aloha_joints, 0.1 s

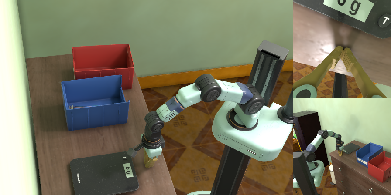R joints 36 51 77 0 52 3, 355 -216 964, 0 0 -100, -62 -78 0, 0. Torso joints 811. Camera 1314 227 2385, -62 -31 -72, -51 85 7
[0.632, 0.882, 1.343, -0.004, 0.915, 0.045, 0.00, 0.811]

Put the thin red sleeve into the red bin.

[0.664, 0.884, 1.365, -0.005, 0.899, -0.135, 0.00, 0.810]
